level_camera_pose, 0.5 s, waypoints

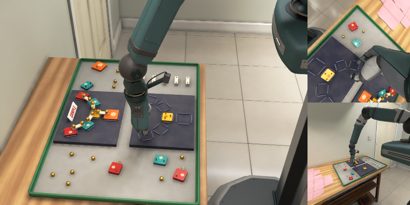R -28 859 896, 13 78 61, -9 62 -78, 23, tips 15 21 124, 15 73 125, 7 44 74. Base. Camera 945, -1 66 75, 100 1 0
R493715474513578561491562422023t500500500i500500500m500500500 B500500500

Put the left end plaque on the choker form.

R485715463522592532426538444023t499500500
